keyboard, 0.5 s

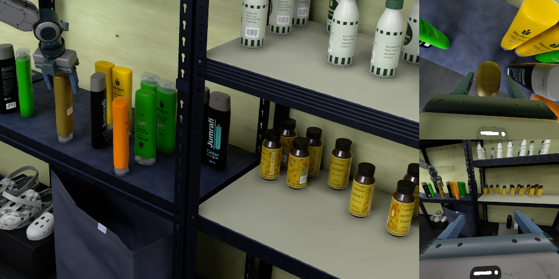R -134 737 749, 41 7 91, 91 -5 -40, 110. L -374 774 1813, 10 95 31, 95 0 -30, 67. Camera 945, 2 45 89, 100 -5 0

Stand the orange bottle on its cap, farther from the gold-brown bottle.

L> a2 r58 s22 e2
